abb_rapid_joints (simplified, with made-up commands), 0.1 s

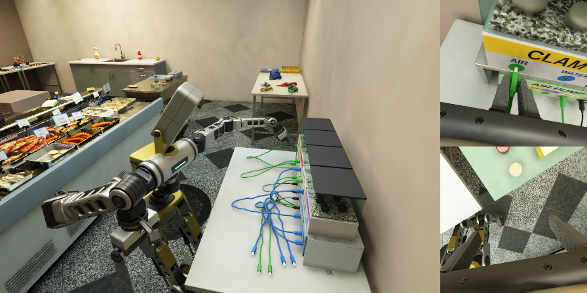R joints 165 70 -138 88 -69 115 -168, 350 -460 361, 0 0 -100, 0 -100 0, 110. L joints 85 91 -86 57 -73 47 -24, 430 743 180, 67 21 -71, 30 -96 0, 14. Torso joints 378. Base. Camera 760 -750 911, -45 77 -45, 87 50 -2
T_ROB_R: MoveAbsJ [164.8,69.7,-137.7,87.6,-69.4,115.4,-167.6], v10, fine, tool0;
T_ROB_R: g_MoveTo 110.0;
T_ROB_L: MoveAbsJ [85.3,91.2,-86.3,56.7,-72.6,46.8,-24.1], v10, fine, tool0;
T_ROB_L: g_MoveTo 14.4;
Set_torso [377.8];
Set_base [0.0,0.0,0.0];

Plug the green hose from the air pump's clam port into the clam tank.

T_ROB_R: MoveAbsJ [164.6,69.4,-137.8,87.4,-69.3,115.2,-167.6], v20, fine, tool0;
T_ROB_L: MoveAbsJ [84.7,88.6,-86.4,53.1,-70.4,45.3,-26.3], v150, fine, tool0;
T_ROB_L: g_MoveTo 0.2;
Set_base [-0.1,0.0,0.0];
